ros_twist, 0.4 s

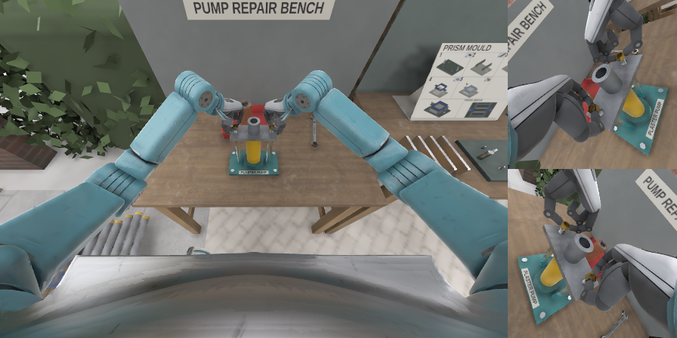R 548 -66 220, 0 0 -100, 86 50 0, 6, tips 18 31 106, 18 61 108, 6 44 63. L 549 67 220, 0 0 -100, -87 50 0, 7, tips 18 -32 106, 18 -61 108, 6 -45 63. Base. Head 0 58. Camera 111 0 651, 53 0 -85, 0 -100 0

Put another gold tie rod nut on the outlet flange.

right_twist: {linear: {x: 0.005, y: -0.004, z: -0.006}, angular: {x: 0.04, y: -0.02, z: 0.00}}
right_gripper: {position: 0.000}
right_thumb: {thumb_x: -0.006, thumb_y: 0.000, thumb_z: 0.001}
right_index: {index_x: 0.000, index_y: 0.000, index_z: 0.000}
right_middle: {middle_x: 0.000, middle_y: 0.002, middle_z: 0.000}
left_twist: {linear: {x: -0.004, y: -0.002, z: -0.006}, angular: {x: -0.04, y: -0.07, z: 0.00}}
left_gripper: {position: 0.000}
left_thumb: {thumb_x: 0.000, thumb_y: 0.000, thumb_z: 0.000}
left_index: {index_x: 0.000, index_y: 0.000, index_z: 0.000}
left_middle: {middle_x: 0.000, middle_y: 0.000, middle_z: 0.000}
cmd_vel: {linear: {x: 0.000, y: 0.000}, angular: {z: 0.000}}
head: {pan: 0.00, tilt: 0.00}
